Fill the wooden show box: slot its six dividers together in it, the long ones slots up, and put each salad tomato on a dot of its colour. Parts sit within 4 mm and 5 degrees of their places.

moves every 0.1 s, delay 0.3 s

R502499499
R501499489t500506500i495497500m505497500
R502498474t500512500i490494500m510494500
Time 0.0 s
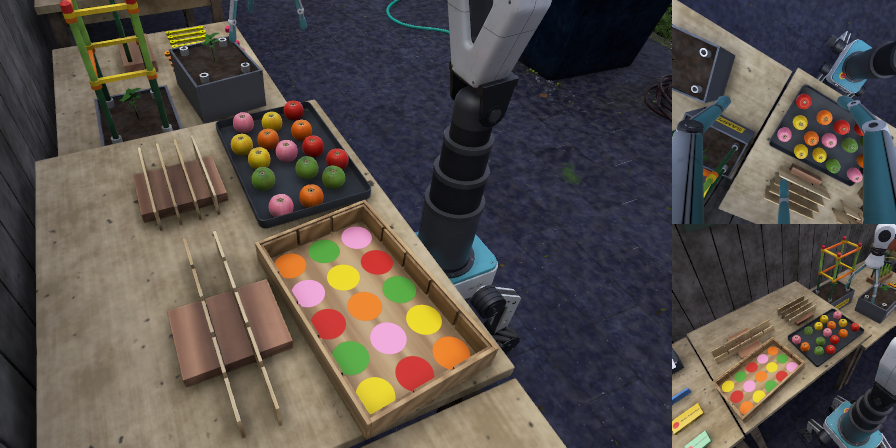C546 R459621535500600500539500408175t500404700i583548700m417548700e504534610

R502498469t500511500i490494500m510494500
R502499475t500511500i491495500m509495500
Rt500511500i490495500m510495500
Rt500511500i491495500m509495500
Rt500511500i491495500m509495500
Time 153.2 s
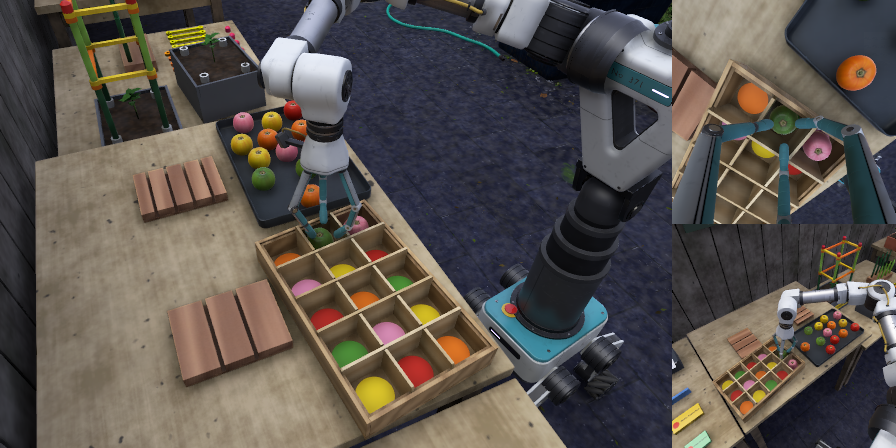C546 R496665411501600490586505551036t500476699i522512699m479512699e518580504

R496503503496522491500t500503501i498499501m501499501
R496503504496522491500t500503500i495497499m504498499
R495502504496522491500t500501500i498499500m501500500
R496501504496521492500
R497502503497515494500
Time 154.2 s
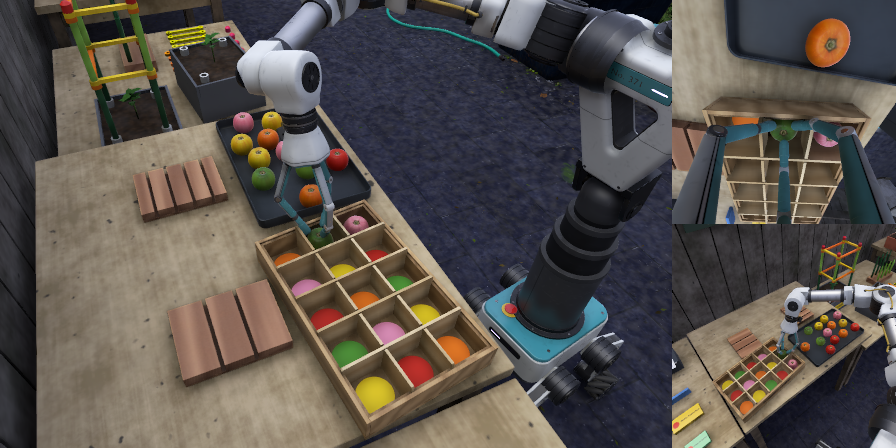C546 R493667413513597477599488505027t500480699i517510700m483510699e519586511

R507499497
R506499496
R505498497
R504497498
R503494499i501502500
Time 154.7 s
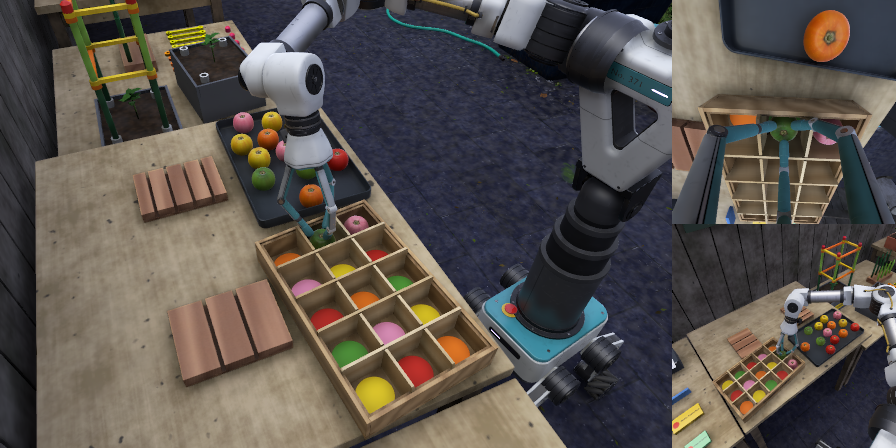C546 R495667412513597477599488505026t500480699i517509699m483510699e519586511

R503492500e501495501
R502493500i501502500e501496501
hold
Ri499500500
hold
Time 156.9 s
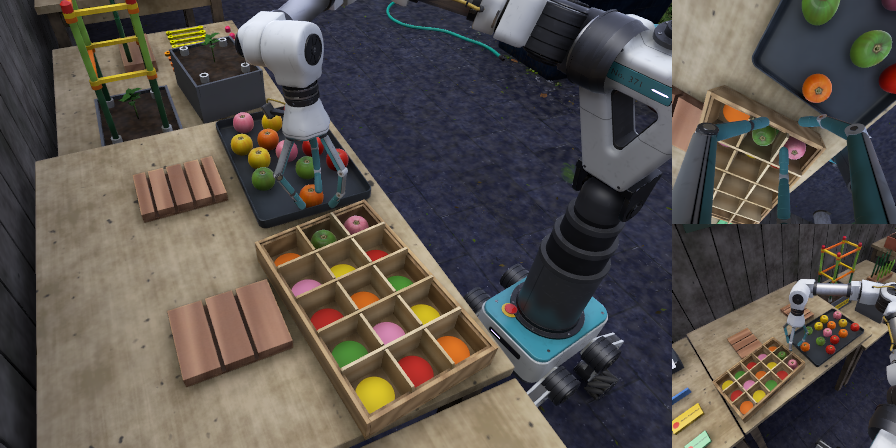C546 R492659427510599489584497554052t500468699i528516699m472516700e521583517

R497500525503476506500
R498501526503475506500
R497503525503475505500
R497506523503476505500
R498510516503479504500
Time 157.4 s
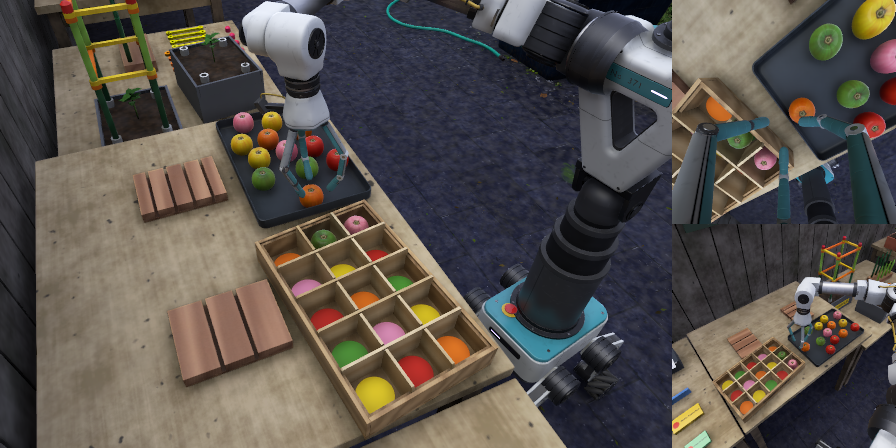C546 R490659438505600495562500578052t500468699i528516699m472516700e524583522

R500514509503483504500
R501516503
R502515501
R502510501
R502505500500499500500
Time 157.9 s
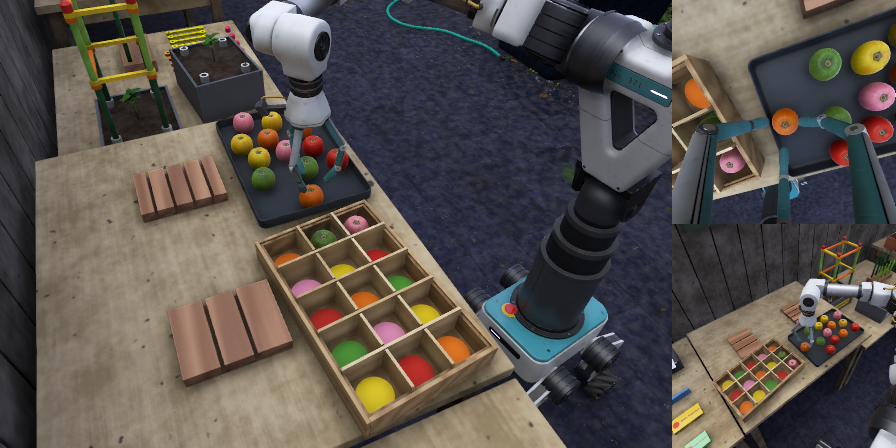C546 R489664444500600500539500592052t500468699i528516699m472516700e525585526

hold
hold
hold
R501504500
R501509500
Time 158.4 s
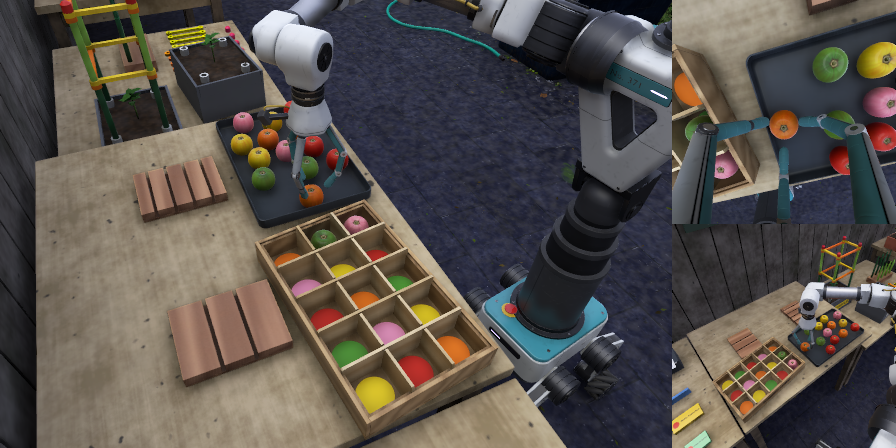C546 R489667445500600500537500593052t500468699i528516699m472516700e525586526

R501513500
R501513500e500503501
Re500500500
hold
R502500500
Rt500502500i498499500m503499500
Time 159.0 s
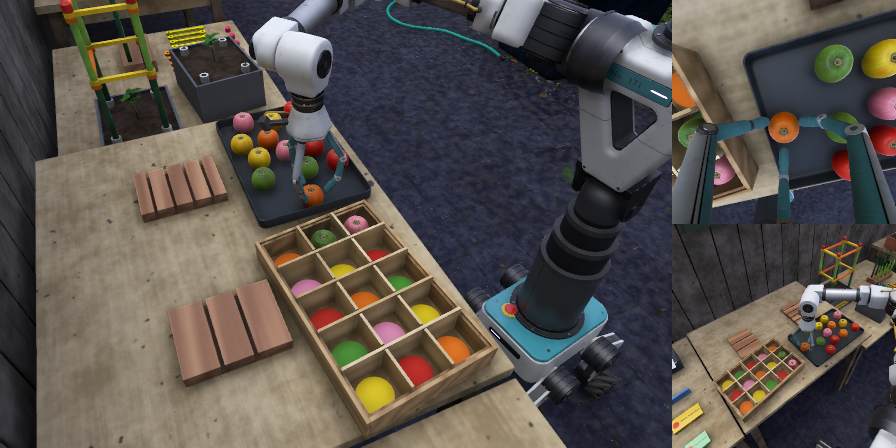C546 R489671445500600500537500593052t500468699i528516699m472516700e525587526

Rt500505500i496498500m505498500
Ri496498500
Rt500505500i496498500m504497500
Rt500499500i500499500m500499500
Rt500504499i495497499m505497499
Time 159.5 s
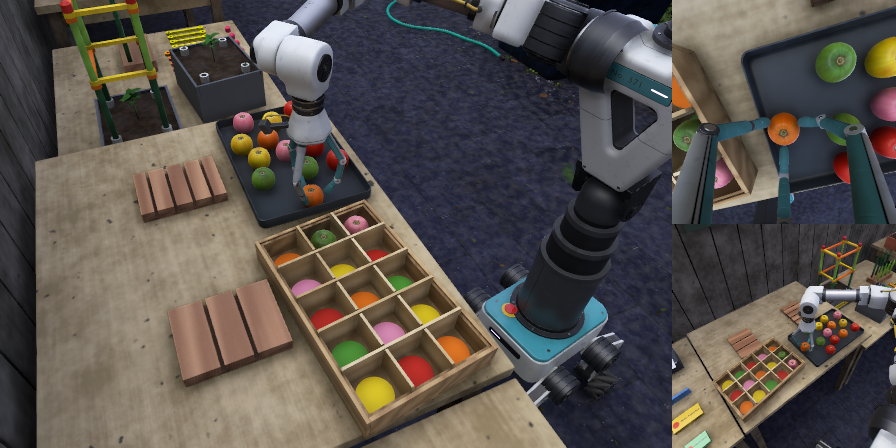C546 R489671445500600500537500593045t500471699i526515699m475515700e525586526

Rt500509498i489494497m511494497
Rt500511497i487493496m513493496
hold
Rt500508498
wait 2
R501490499
R501481499
R501469497500497500500
R501462495500494500500
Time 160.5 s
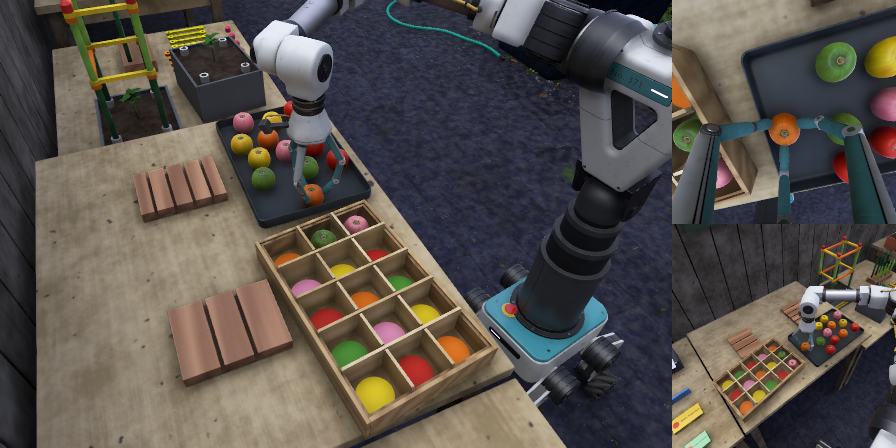C546 R489671445500600500537500593041t500474699i524514699m477513699e525586526

R499462490500487500500
R498467485500482500500
R498475480500478500500
R497480476500476500500
R496485473500475500500
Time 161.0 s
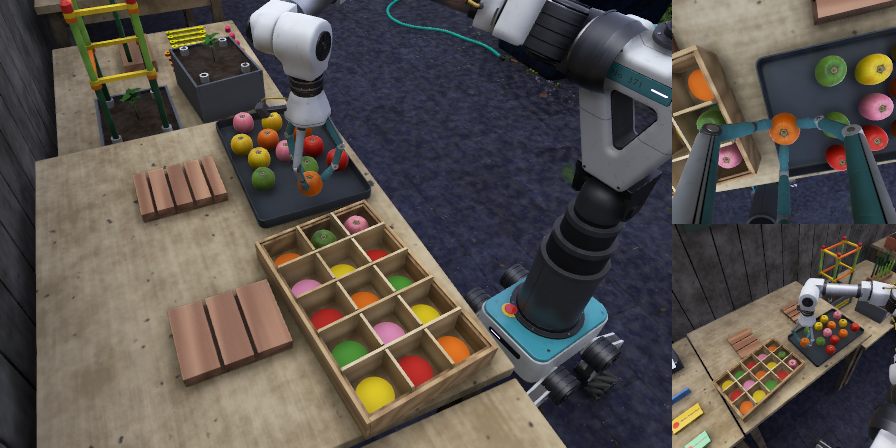C546 R488659442500600500527500596040t500474699i524514699m478513699e525583524

R496489471500475501500e490491474
R495492470500475501500
R495494469500476501500
R495496469500476500500
R495498469500476500500i488493497m512495497
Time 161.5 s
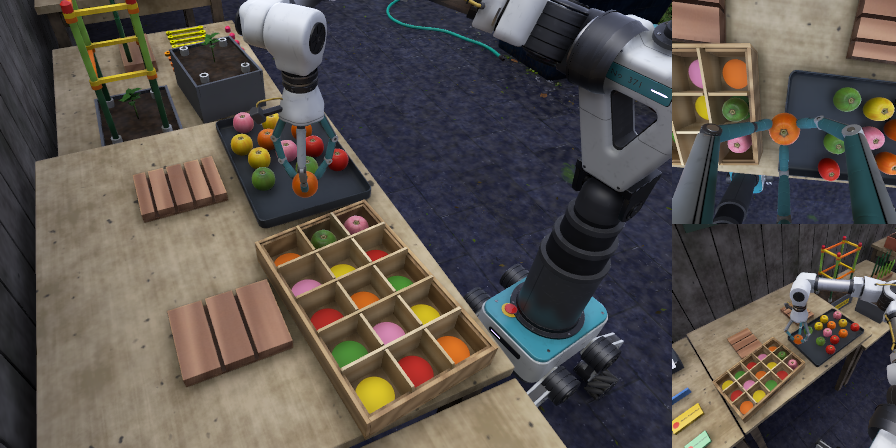C546 R486654432500600500494500600040t500474699i524514699m478513699e521579514

R495499470499475500500
R496499470499475501500
R496499470499475501500
R495499469500475501500
R495500469500475501500
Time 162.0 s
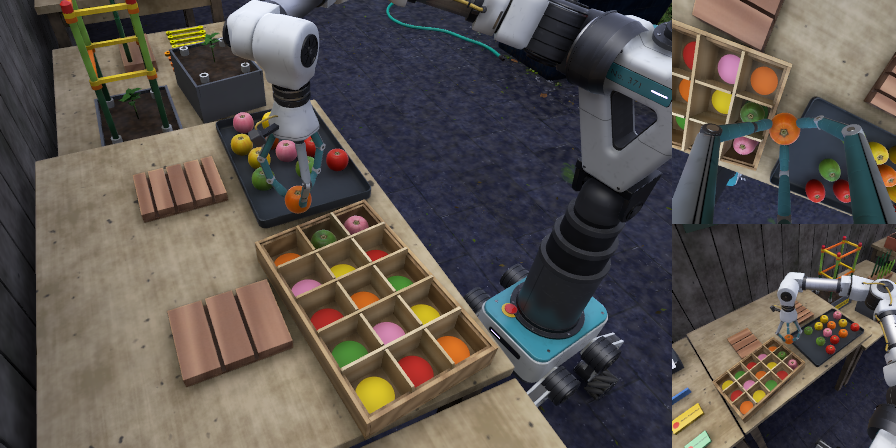C546 R484653420500600500461500592040t500474699i524513699m478513699e518579503

R495502469500476501500
R496506471500476501500
R496509472500476501500
R497514477500476500500
R498519483500477500500
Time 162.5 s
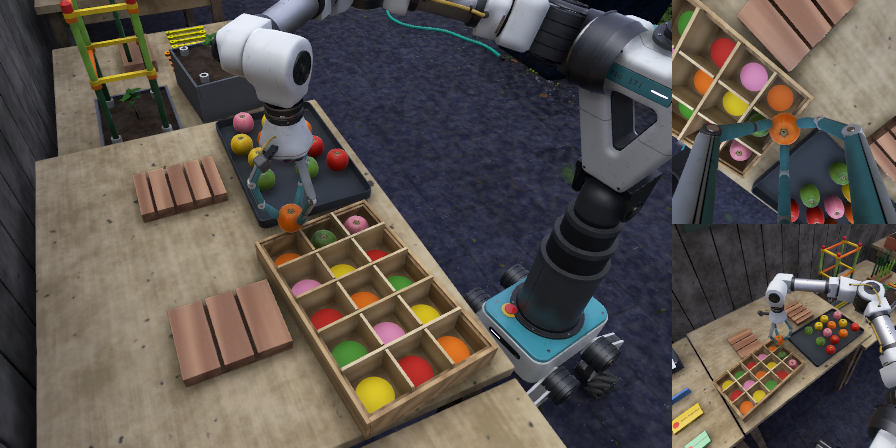C546 R481654408500600500433500574040t500474699i524513699m478513699e516580491

R499525490500482500500e497512488
R500528496500488500500
R501525499
R502519500
R502512500
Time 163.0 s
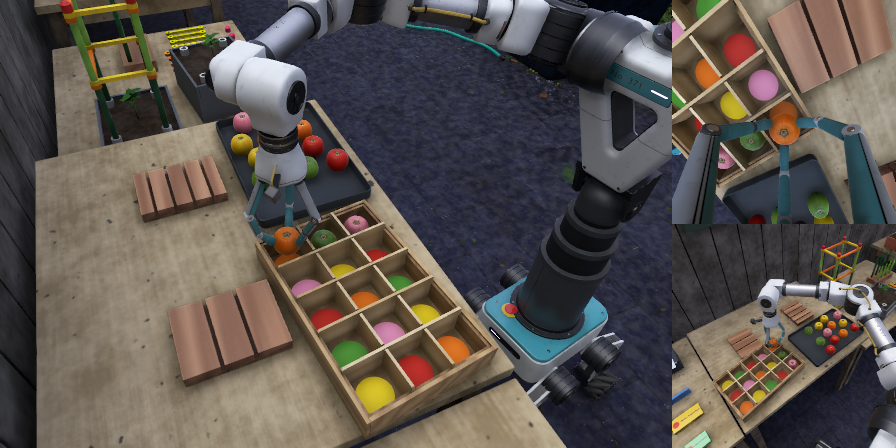C546 R479662402500600500415500553040t500474699i524513699m478513699e514583484

R502506500i487494497
hold
R501501500t500505499i490496497m509496498
Rt500502499i497498499m503499499
R501500500t500499500i501500500m499500500
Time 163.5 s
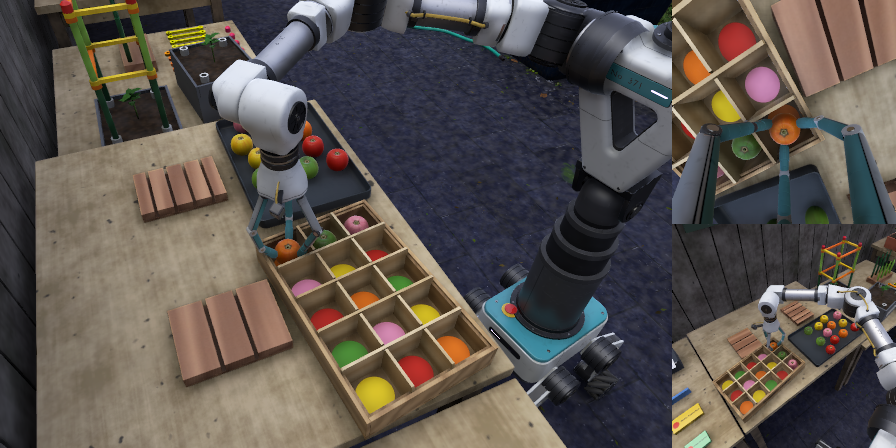C546 R480668402500600500414500551040t500474699i524514699m478513699e514586484

R501495500t500499500m499501500
R501490500t500496501i504502501m495503501
R502490500i503502500
Rm497502500
R502496499t500499500m498501500
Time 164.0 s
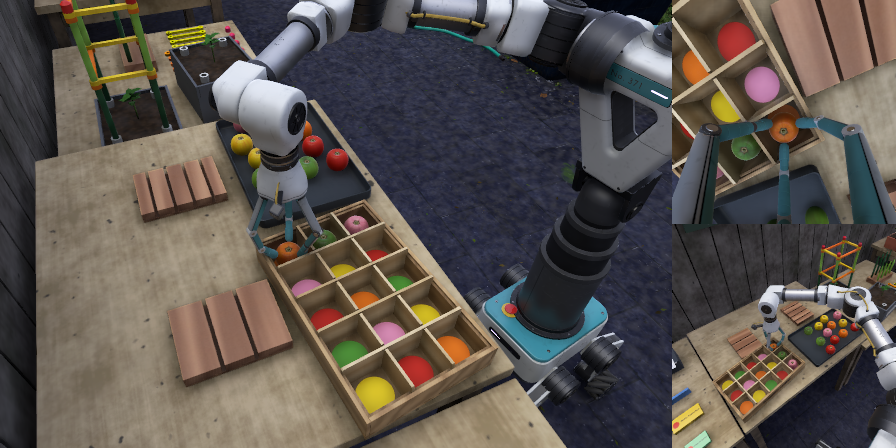C546 R479667402500600500414500551043t500472699i525514699m477514699e514586484

Rt500498500
hold
hold
R502499501498500501500t500502500i498499500m502498500
R502499501497500501500t500504500i496498500m503497500
R502500502495500502500t500504500i496498500m504497500
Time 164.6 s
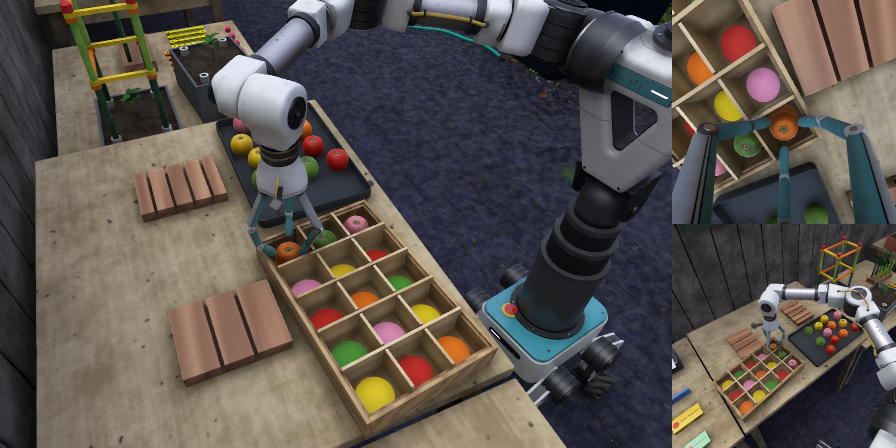C546 R480666402500600500414500551049t500469699i527515699m474516699e514585484

R501500502495500501500t500504500i496498500m504498500
R502501502495500501500t500504500i496498500m503498500
R501500502495500501500t500501500i498499500
R502502501t500505499i493496498m507496498
R502503500t500501500i499500500m501500500
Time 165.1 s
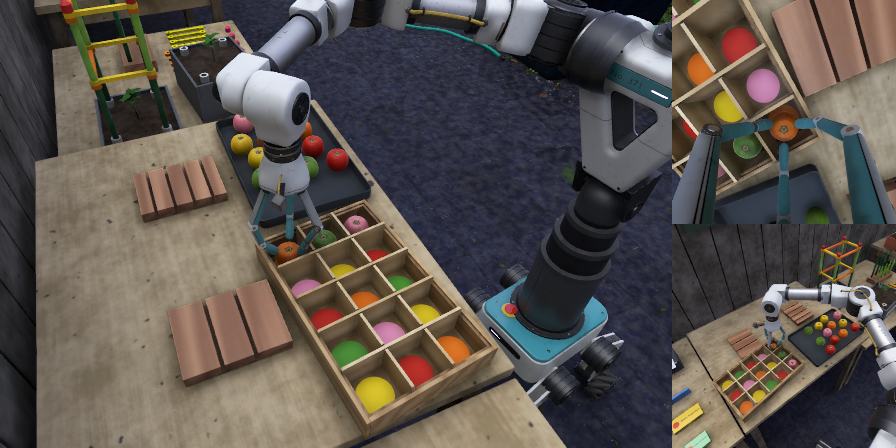C546 R480666402498600495414501551036t500475699i521512699m479512699e514586489

R502503498t500504499i495497499m505498499
R501501496t500499501i503502501m497502501
R501500495m497502501
R501499495i503502501m496502502
R501498496
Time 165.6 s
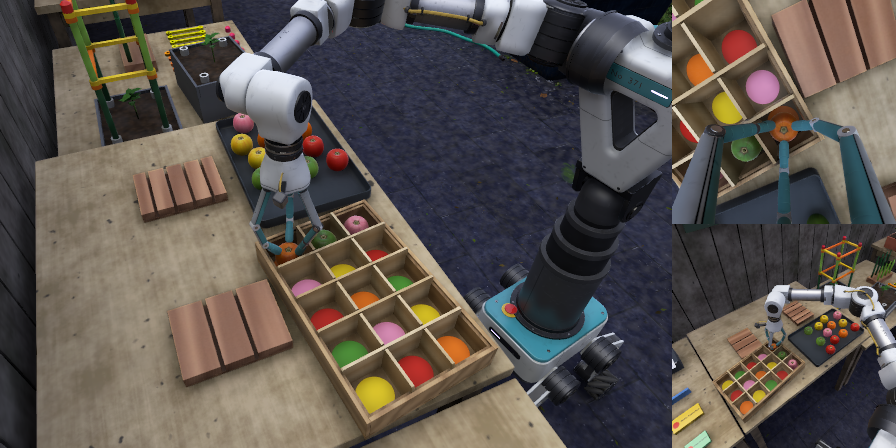C546 R480667402498600492414502551027t500479699i517510698m483510698e514587491

R502497498
R502494499
R502492499
Rm501499500
Rm501499499
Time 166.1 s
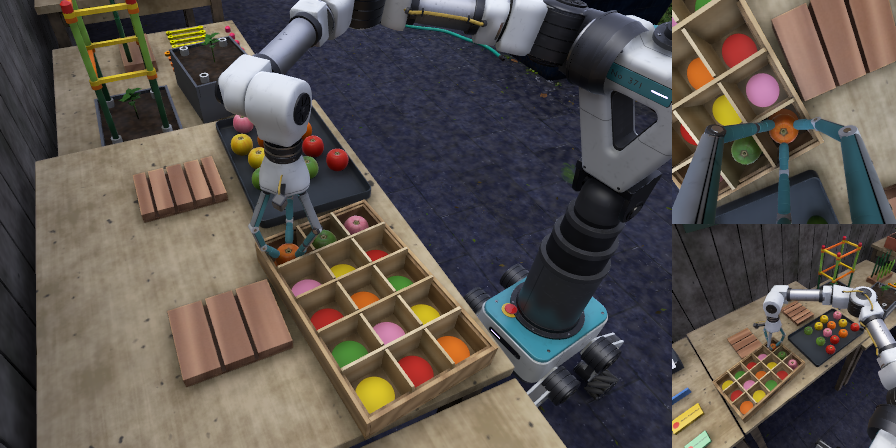C546 R480667401498600492414502551034t500477700i520512699m479512700e514587490

hold
hold
R501490501t500497500i502501500m498502500
R503482504t500491500i507504500m493504500
R507478519500502500500t500491500i508504500m492505500
R512479536501504500500m495503500
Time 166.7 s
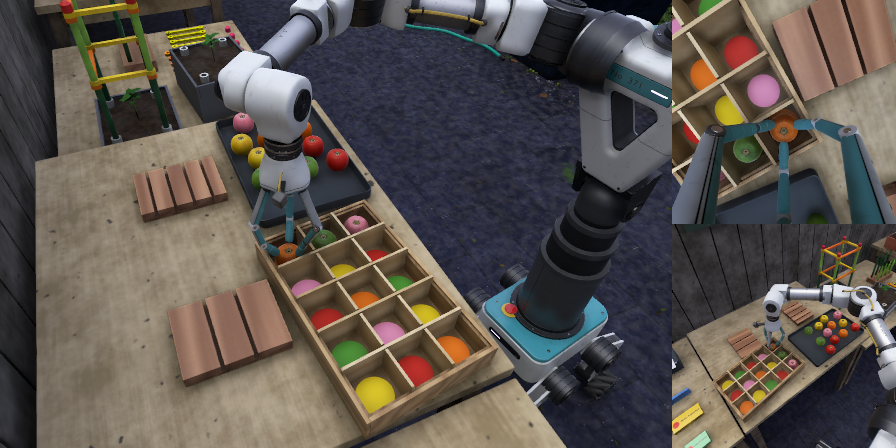C546 R480666400498600492414502551033t500477700i520512699m480511699e514586490

R517486553502506500500e509495549
R519491562502507499500e513498558
R521496567502507499500e516501561
R522497568502508499500e519504561
R523499569502508499500
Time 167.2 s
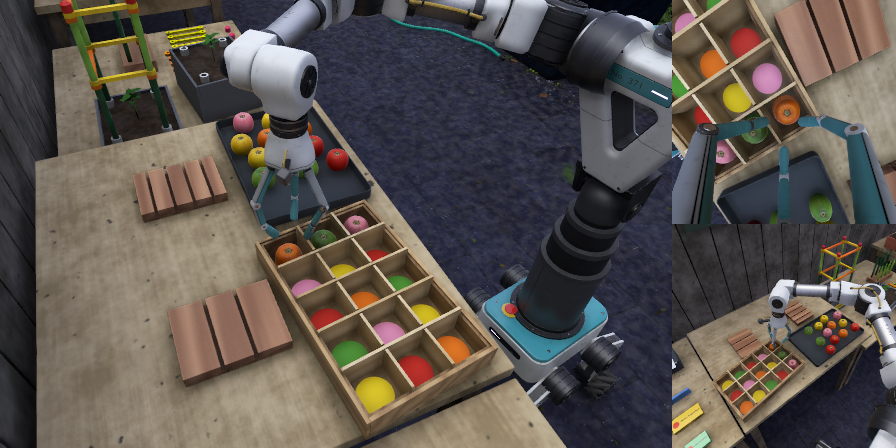C546 R483659412497600493416502554052t500467700i528516699m472516699e517583503

R523498568503508498500
R523499569503507498500
R522499568503507498500
R522499569503508499500
R522499568503508499500
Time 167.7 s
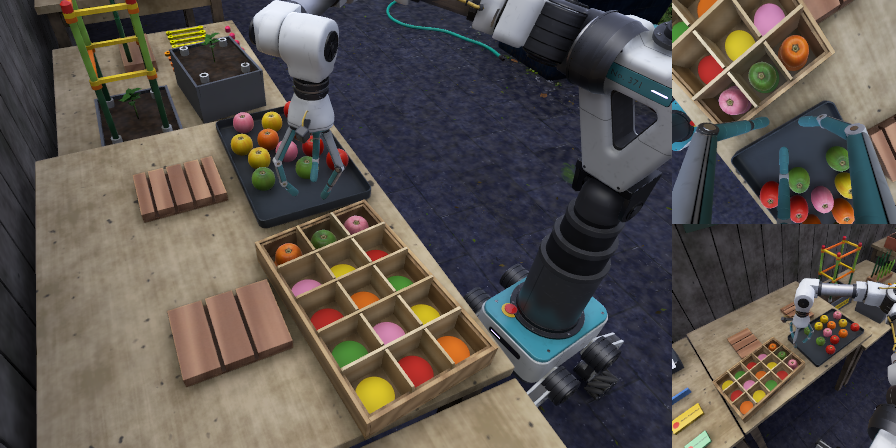C546 R491658439498600495422501563052t500467700i528516699m472516699e526586528

R521501565502508499500
R519504559502507499500
R515511546502505499500
R511517532502504499500
R506520517
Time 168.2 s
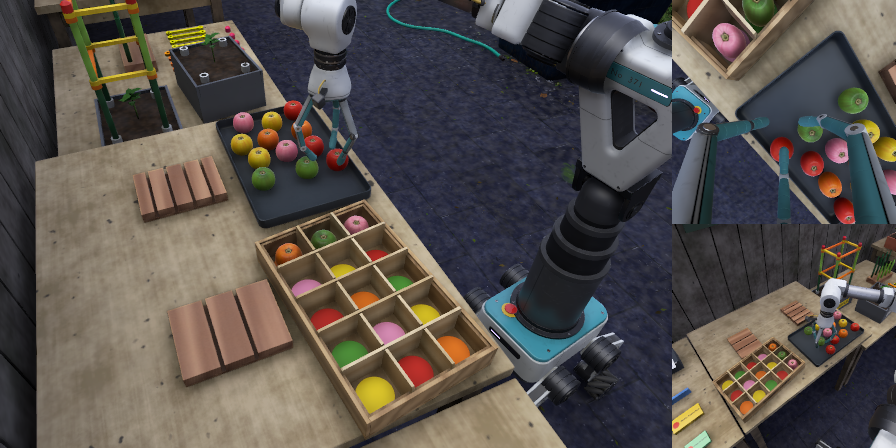C546 R499659466499600498429500571052t500467700i528516699m472516699e541594549

R504518507
R502511502
hold
hold
hold
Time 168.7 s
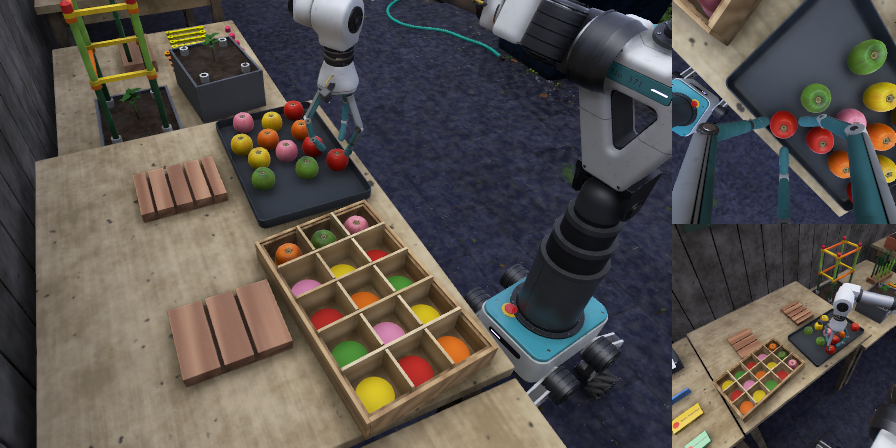C546 R502666476500600500432500574052t500467700i528516699m472516699e546598554

hold
R502505500
R502510500
R502513500
R501512500
R501508500
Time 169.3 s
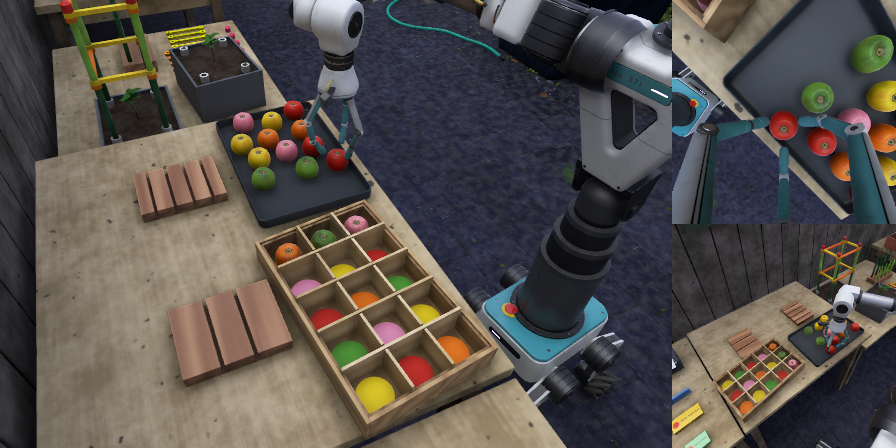C546 R503667476500600500432500574052t500467700i528516699m472516699e547598554

hold
hold
Rt500503500i497499500m502499500
Rt500505500i496498500m504498500
Rt500505500i496498500m504498500
